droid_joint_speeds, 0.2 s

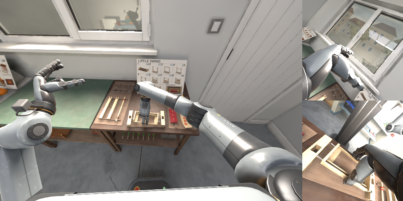R joints 61 12 -59 57 90 -99 -120, 523 17 804, 6 7 -100, -99 16 -5, 77, tips 18 1 124, 28 95 125, 6 94 125, -13 42 57. L joints -18 14 31 144 -132 34 -119, 473 293 1204, 84 -55 -1, -52 -80 -30, 96, tips 17 13 122, 29 -106 124, 6 -107 125, -13 -40 67. Torso joints 662. Base. Camera 129 -3 1416, 67 -3 -74, -4 -100 0

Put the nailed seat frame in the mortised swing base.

[0.11, 0.05, -0.26, 0.05, 0.18, 0.00, -0.23, 0.35, -0.001, -0.002, -0.005, 0.000, 0.000, 0.000, 0.000, 0.000, 0.000, -0.001, 0.009, -0.002, 0.00, 0.00, 0.00, 0.00, 0.00, -0.01, 0.00, 0.00, 0.000, 0.000, 0.000, 0.000, 0.000, 0.000, 0.000, 0.000, 0.000, 0.000, 0.000, 0.000, 0.001, 0.000, 0.000, 0.00]
